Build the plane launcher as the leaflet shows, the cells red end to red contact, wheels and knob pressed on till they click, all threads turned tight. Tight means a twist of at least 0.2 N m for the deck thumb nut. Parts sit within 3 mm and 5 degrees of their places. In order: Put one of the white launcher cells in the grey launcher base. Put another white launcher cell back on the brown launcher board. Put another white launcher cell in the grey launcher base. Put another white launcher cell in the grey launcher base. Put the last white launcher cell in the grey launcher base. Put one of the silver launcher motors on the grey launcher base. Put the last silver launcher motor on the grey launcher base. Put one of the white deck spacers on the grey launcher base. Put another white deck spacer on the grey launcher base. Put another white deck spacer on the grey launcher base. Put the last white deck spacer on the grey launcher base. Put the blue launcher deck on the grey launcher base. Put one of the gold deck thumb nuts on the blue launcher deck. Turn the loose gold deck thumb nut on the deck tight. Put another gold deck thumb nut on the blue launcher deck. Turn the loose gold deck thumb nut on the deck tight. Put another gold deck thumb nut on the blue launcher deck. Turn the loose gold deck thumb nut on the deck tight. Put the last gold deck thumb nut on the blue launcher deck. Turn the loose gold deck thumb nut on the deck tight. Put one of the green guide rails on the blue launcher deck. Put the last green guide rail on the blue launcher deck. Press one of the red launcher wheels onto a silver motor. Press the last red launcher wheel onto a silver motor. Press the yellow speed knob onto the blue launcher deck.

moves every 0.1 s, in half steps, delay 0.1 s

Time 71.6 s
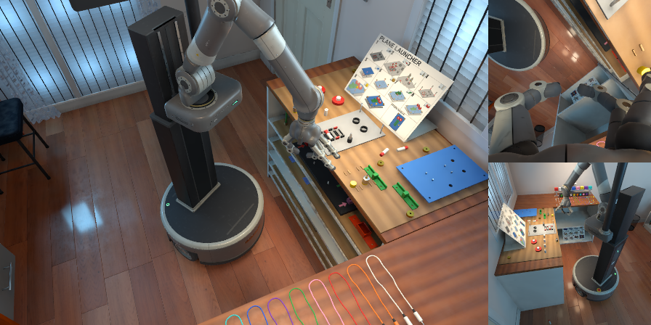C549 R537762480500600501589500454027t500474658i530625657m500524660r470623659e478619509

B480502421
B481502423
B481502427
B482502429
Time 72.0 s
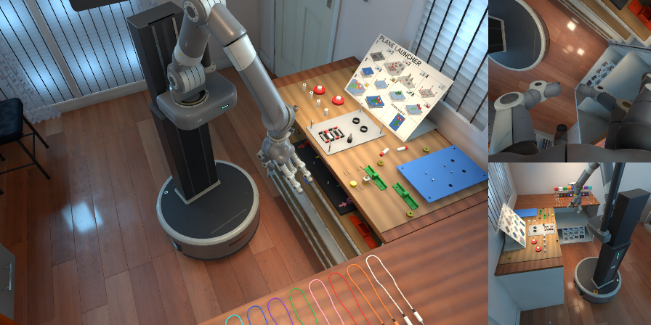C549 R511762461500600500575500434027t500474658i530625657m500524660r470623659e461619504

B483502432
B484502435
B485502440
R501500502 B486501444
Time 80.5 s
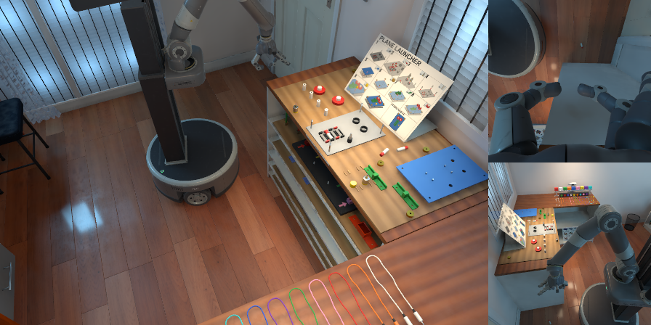C549 R516801686500600500594500533027t500474658i530625657m500524660r470623659e455658663

R500540500e500540500
R500542500e500540500
R500540500e500540500
R500538500e499538498
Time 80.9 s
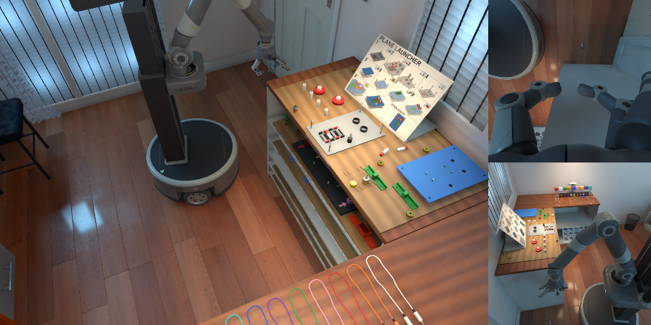C549 R516810686500600500594500533027t500474658i530625657m500524660r470623659e455666663

R500538500e499538498
R500540500e500540500
R500540500e500540500
R500538500e498540501
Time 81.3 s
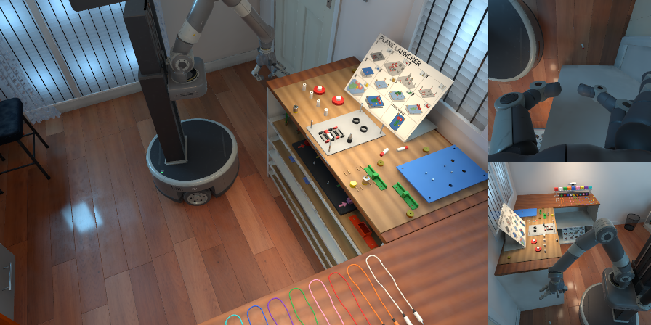C549 R516819686500600500594500533027t500474658i530625657m500524660r470623659e455675663

R500540500e500540500
R500540500e500540500
R499542498e500540500
R500538500e499540498
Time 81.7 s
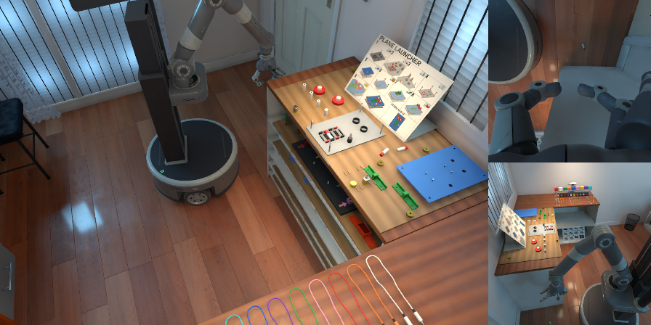C549 R516828686500600500594500533027t500474658i530625657m500524660r470623659e455684663

R500538500e499540498
R500540500e498540501
R500542500e501542502
R500540500e500540500
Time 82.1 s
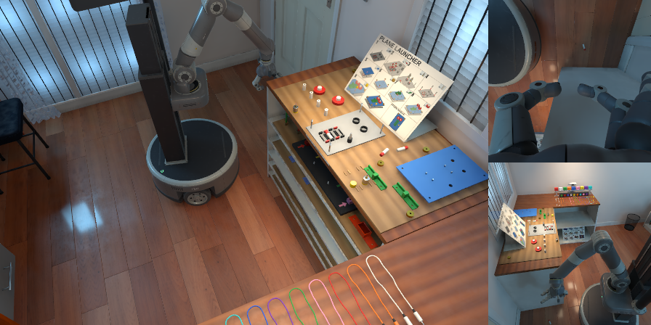C549 R516837686500600500594500533027t500474658i530625657m500524660r470623659e455693663

R500540500e500540500
R500540500e500540500
R500540500e500540500
R500538500e500540500
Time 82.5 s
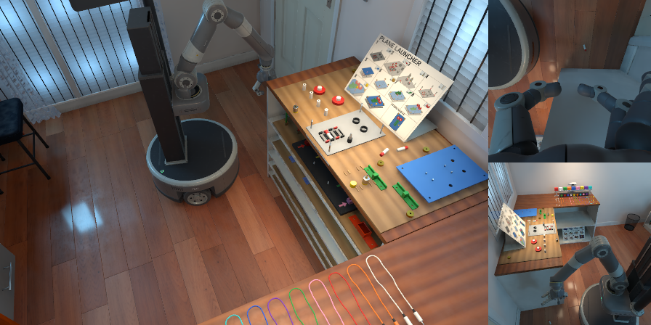C549 R516846686500600500594500533027t500474658i530625657m500524660r470623659e455703663

R500540500e500540500
R500538500e499540498
R499536498e497538500
R500532500e494536500
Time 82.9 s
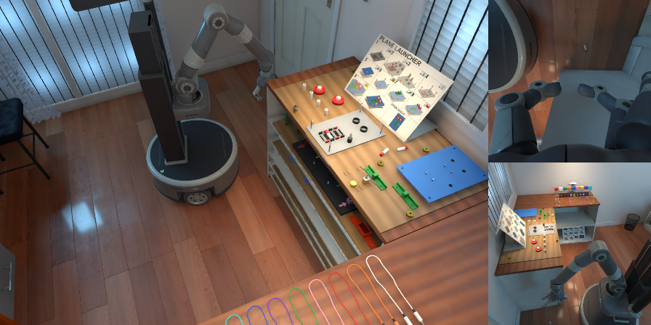C549 R516855686500600500594500533027t500474658i530625657m500524660r470623659e455712663

R500528500e493534498
R500520500e496524498
R500514500e500514500
Re501508502
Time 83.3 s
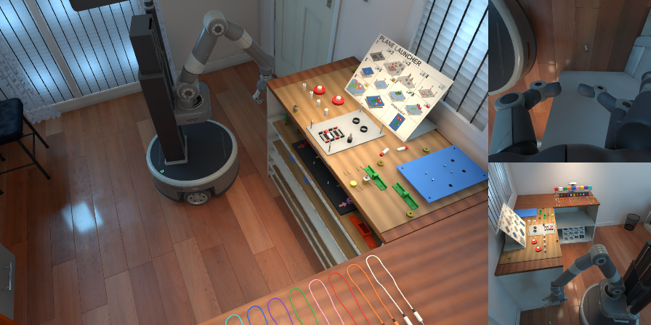C549 R516861686500600500594500533027t500474658i530625657m500524660r470623659e454719663

R500504500
hold
hold
R507522502500498500500
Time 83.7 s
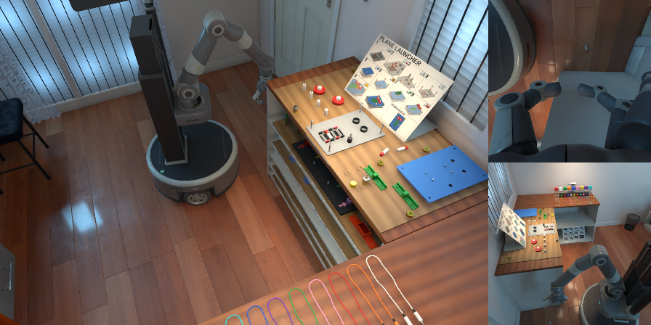C549 R516862686500600500594500533027t500474658i530625657m500524660r470623659e454719663

R512548505500494500500
R521574509500490500500
R525592510500486500500
R529606512500486500500
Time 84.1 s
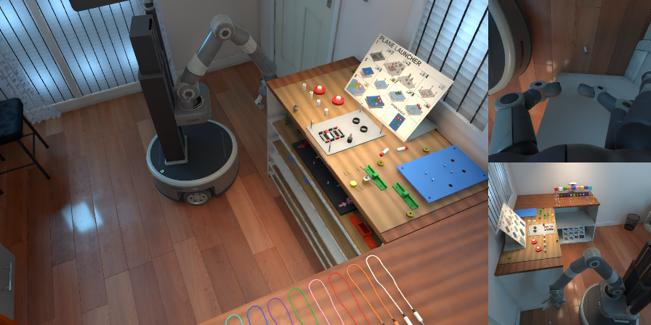C549 R520874687500600500592500538027t500474658i530625657m500524660r470623659e462725664

R532608512500486497500
R532610512500484497500
R530612514500484497500
R530612514500484497500
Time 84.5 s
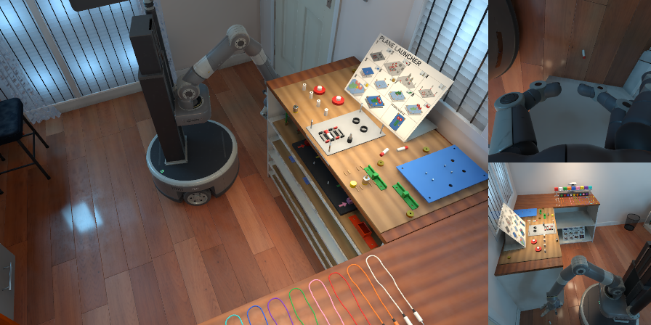C549 R527899690499600500587501549027t500474658i530625657m500524660r470623659e480742669

R532610512502484499500
R533610511502484499500
R532612512500486497500
R530612514500486497500
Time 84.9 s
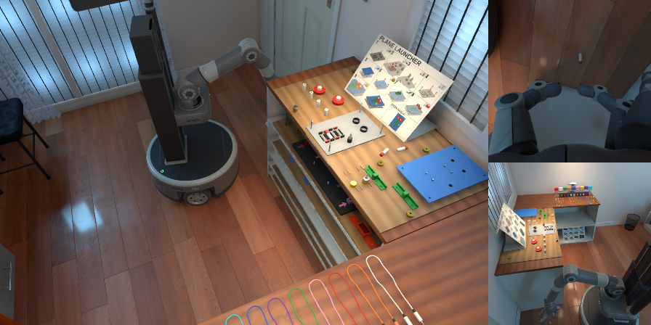C549 R534924693499600500581501559027t500474658i530625657m500524660r470623659e493763673

R529612512500486497500
R528612511500488497500
R525614510500490497500
R523614509500492497500
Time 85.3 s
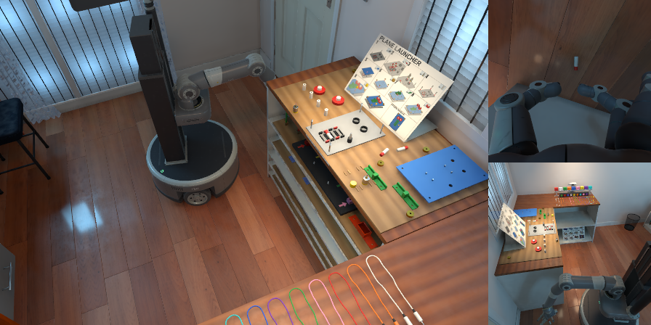C549 R540949696499600500575501567027t500474658i530625657m500524660r470623659e500788676

R521612509
R515602505502498499500
R511588504502498499500
R510566502502498496500
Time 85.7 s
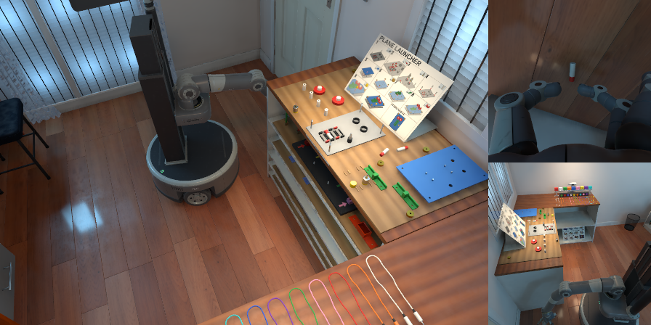C549 R543973697498600499572502569027t500474658i530625657m500524660r470623659e501815677

R505544503
R504524502
R503512500
R501506502
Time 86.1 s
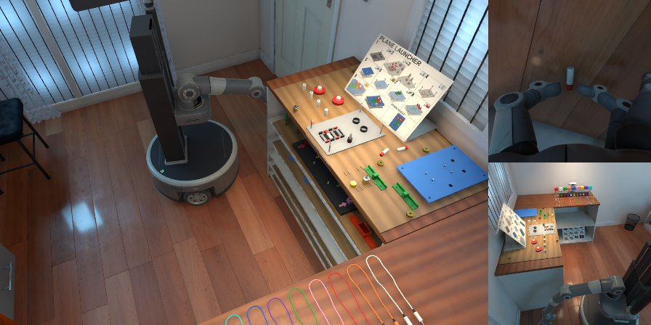C549 R544982697500600500572500569027t500474658i530625657m500524660r470623659e498827676

hold
hold
hold
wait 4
R500510503
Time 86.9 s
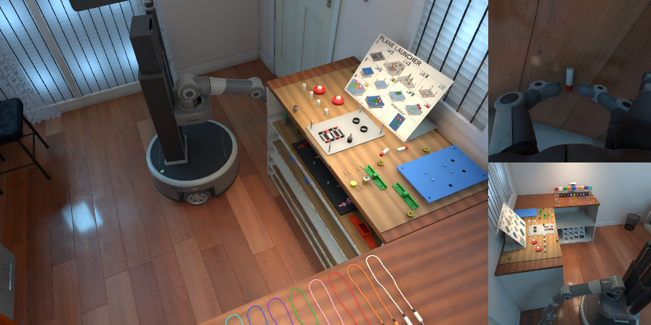C549 R544982698500600500572500569027t500474658i530625657m500524660r470623659e498828676

R501522504498500501500
R500528503
R500526500
R500520500
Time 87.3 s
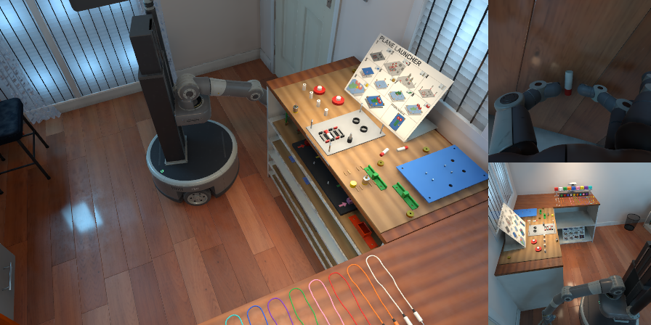C549 R545986698499600499572501569027t500474658i530625657m500524660r470623659e496834677

R500512500
hold
Rm500501500
hold
hold
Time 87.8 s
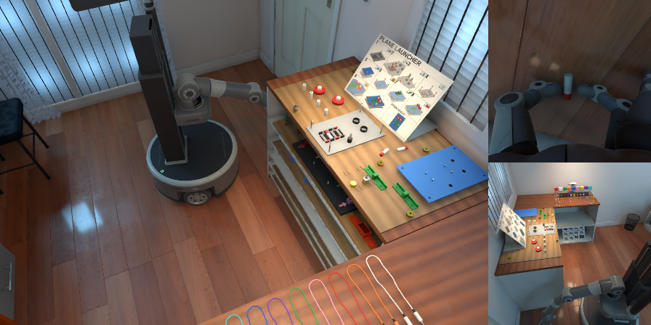C549 R545989698500600500572500569026t500474658i530625657m500524660r470623659e495837677

Rt500505500m500496500r500502498
hold
hold
Rt500503500m500496500
Rt500503500m500496500
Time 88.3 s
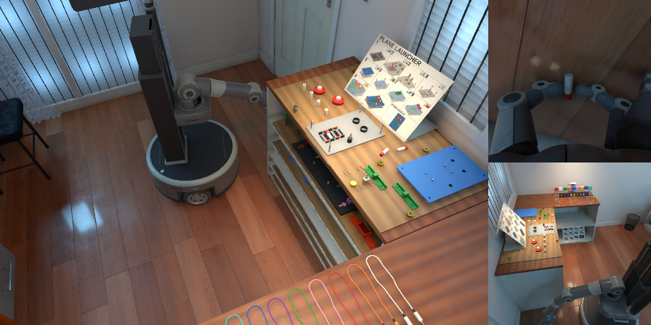C549 R545989698500600500572501569019t500478657i530625657m500520659r470622659e495837677

Rm500496500
Rt500503500m500496500
Rt500504500m500496500
Rm500496500
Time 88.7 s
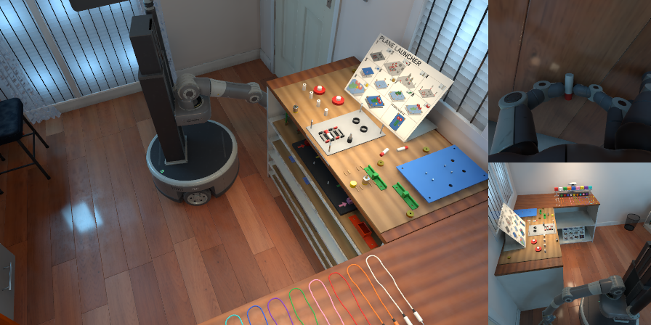C549 R545989698500600499572501569012t500480658i530625657m500516659r470622659e495837677

Rt500504500m500496500
Rt500500499i500499501m500498499r500502498
Rt500501499i500495505m500496498r500498502
Rt500501498i500493506r500494505
Rt500503499i500493506m500495498r500492506
R497496500i500492506r500492506
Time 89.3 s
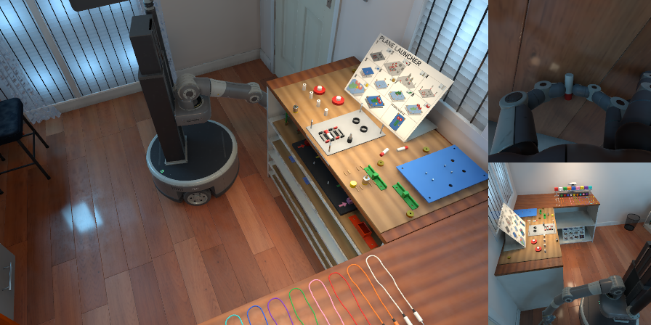C549 R545989698500600500572500570009t500481658i530622660m500514659r470621660e495837677

R496490498i500492506r500493505
R497480497i500492506r500495503
R499468498i500492505
R501448502i500492505
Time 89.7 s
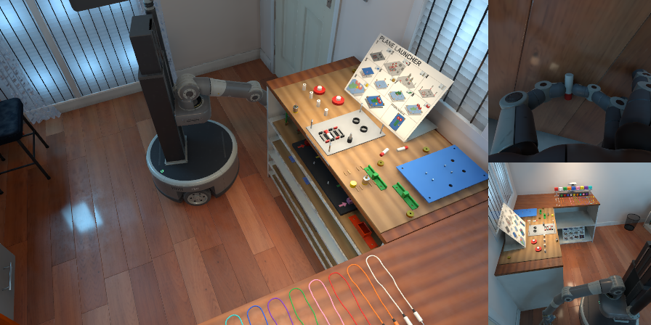C549 R544987698500600500572500570009t500482658i530613666m500514660r470609669e497833677

R500424500
R499406498500502500500t500503498i500493504r500505497
R495400497498504501500
R489398496500506503500
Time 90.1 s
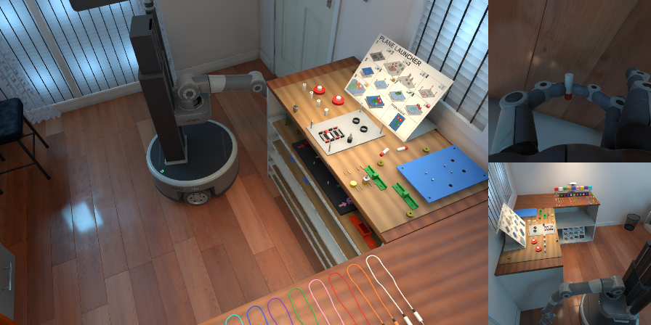C549 R544971698501600500572500569009t500482658i530605671m500514660r470606672e500815677

R485398495500508503500
R481398493500510503500
R477400491500510503500
R472400489498512501500
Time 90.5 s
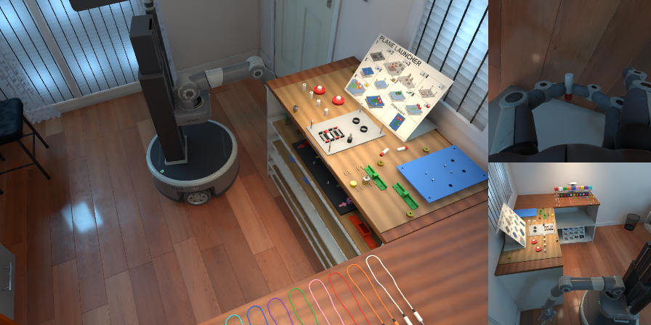C549 R541948697500600500576500565008t500482657i530601673m500514660r470610669e500791677

R471402488498514501500
R470402489500516503500
R468402488500516503500
R468402488500516503500
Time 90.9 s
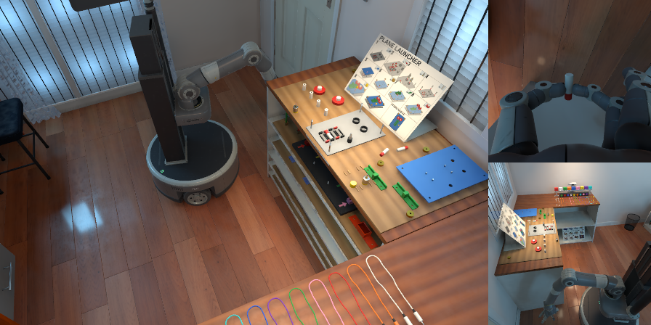C549 R534926694500600500583500556008t500482657i530601673m500514660r470610669e495768676

R468402488500516503500
R468402488498516501500
R468404488498516501500
R468404488500516503500
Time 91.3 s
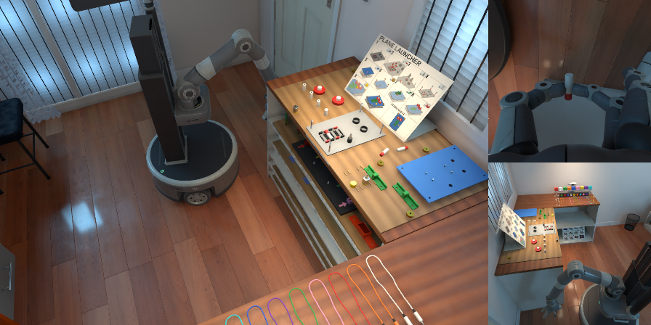C549 R527904691500600500589500546008t500482657i530601673m500514660r470610669e484748673

R470402486500516503500
R470400489500514503500
R470402489500514503500
R470404489500516500500
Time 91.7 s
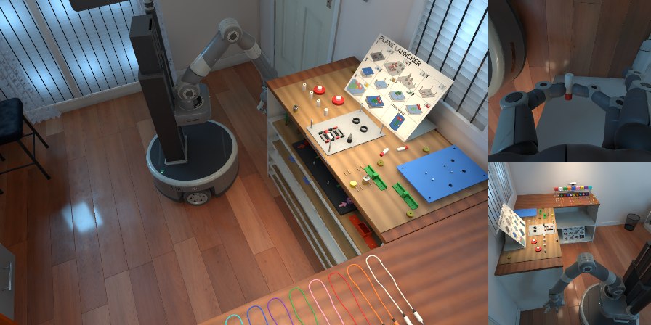C549 R520882689500600500594500535008t500482657i530601673m500514660r470610669e469731669

R470410489500514500500
R475424490500512503500
R484446493500508503500
R490466498500506503500
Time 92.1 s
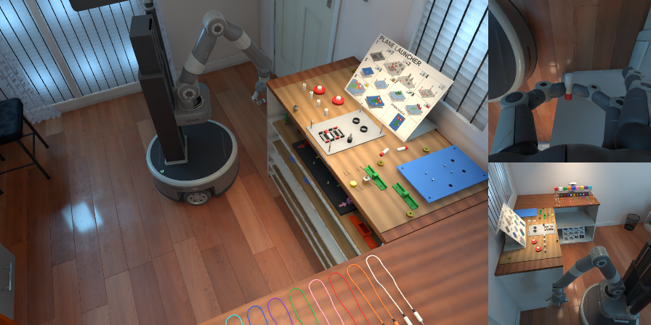C549 R513862686501600500597499525008t500482657i530601673m500514660r470610669e452719665

R494480500
R499490498
hold
hold
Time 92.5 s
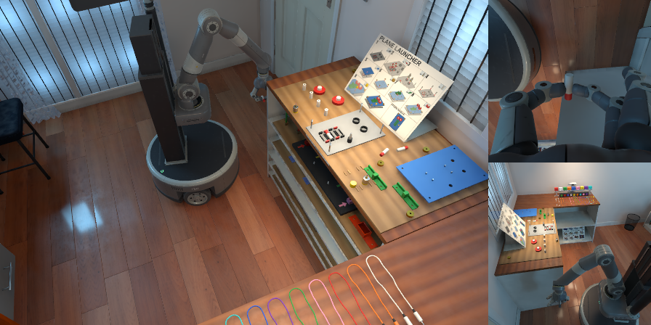C549 R512857685500600500597500522008t500482657i530601673m500514660r470610669e448716664

hold
R500498500
R500494500e500494494
R500488500e502486496
R500480500e502480499
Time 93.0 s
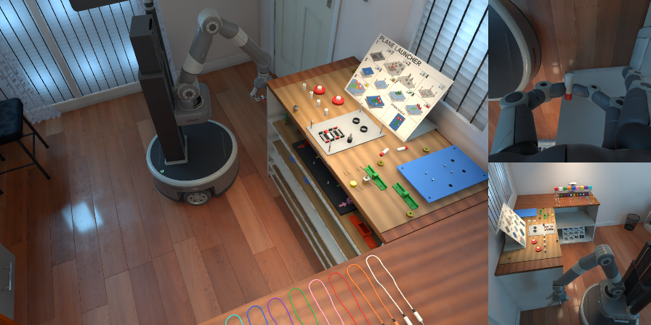C549 R512856685499600500597501522008t500482657i530601673m500514660r470610669e448716663

R500476500e500474500
R500470500e500468500
R500464500e500462500
R500458500e499458498
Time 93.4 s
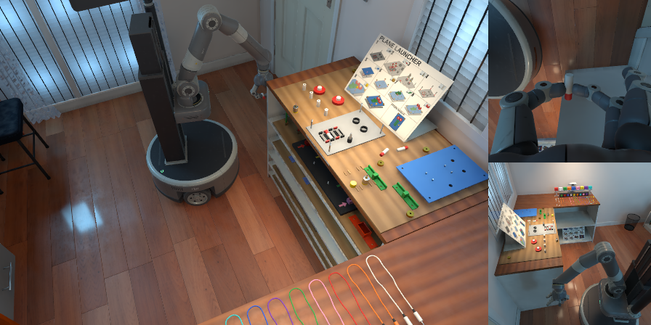C549 R512851685499600500597501522008t500482657i530601673m500514660r470610669e448710663

R500452500e496456498
R500450500e493456498
R500452500e494458500
R500460500e500460500
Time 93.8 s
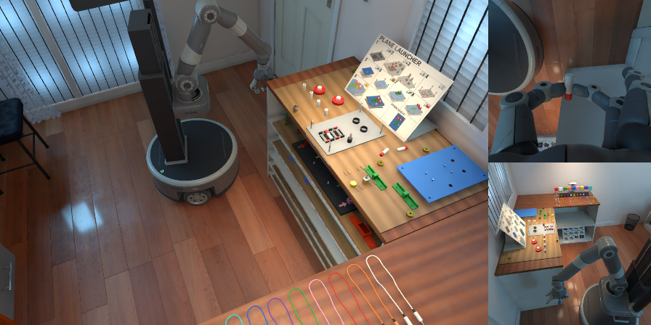C549 R512840685499600500597500522008t500482657i530601673m500514660r470610669e447701663

R500464500e503460500
R500462500e503460500
R500456500e497458500
R500458500e498460501
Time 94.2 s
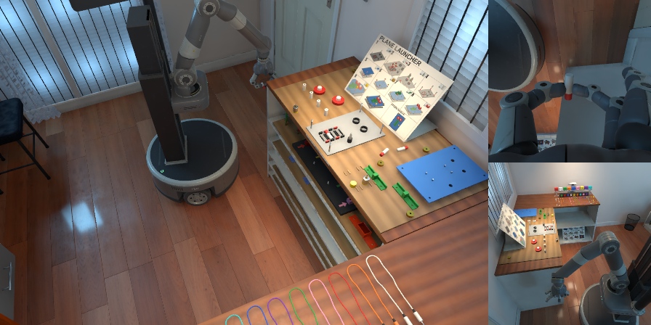C549 R512831685499600500597501522008t500482657i530601673m500514660r470610669e447692663

R500460500e500460500
R500462500e503460500
R500460500e500460500
R500460500e500460500
